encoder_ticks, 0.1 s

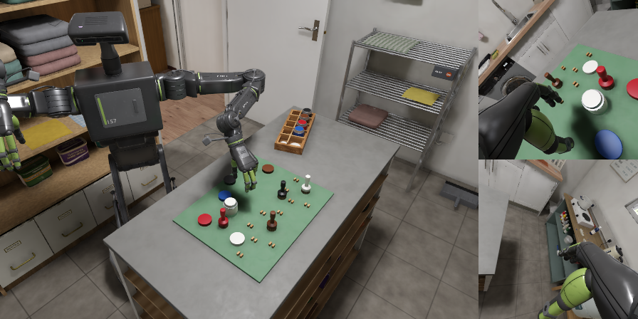R joints 125 64 -80 113 -88 98 -130, 412 -271 380, 0 0 -100, 100 0 0, 96, tips 15 -12 123, 21 106 124, 4 106 125, -13 107 122, -28 104 102. L joints 90 80 -95 123 53 -69 67, 446 358 110, 0 0 -100, -96 -28 0, 67, tips 15 -6 124, 24 -88 126, 6 -88 125, -10 -40 66, -22 -39 59. Torso joints 422. Base. Camera 1272 53 908, -74 26 -62, 34 94 0
3470,2774,1133,3339,1051,3158,566,96,15,-12,123,21,106,124,4,106,125,-13,107,122,-28,104,102,3072,2960,967,3451,2655,1264,2815,67,15,-6,124,24,-88,126,6,-88,125,-10,-40,66,-22,-39,59,422,0,0,2048

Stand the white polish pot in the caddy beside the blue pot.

3469,2775,1132,3341,1050,3156,567,96,15,-12,123,21,106,124,4,106,125,-13,107,122,-28,104,102,3085,2863,938,3414,2640,1252,2867,67,15,-6,124,24,-88,126,6,-88,125,-10,-40,65,-22,-39,60,423,0,0,2048
